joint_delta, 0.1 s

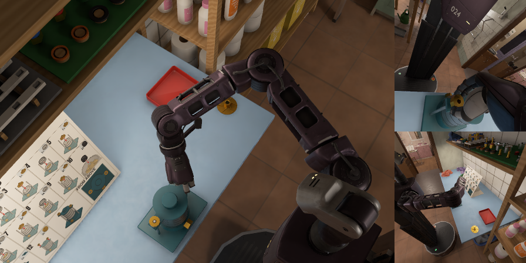R joints 97 27 -103 96 133 -73 -85, 394 -3 177, 0 0 -100, -81 59 0, 21, tips 12 22 105, 21 55 106, 5 56 106, -8 34 48, -18 34 43. Torso joints 679. Base. Camera 160 277 1305, 24 -33 -91, -81 -59 1

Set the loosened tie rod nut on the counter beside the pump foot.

R516500500501513494504485t501514497i499493497m500493498r500500500l500500500 B500500500
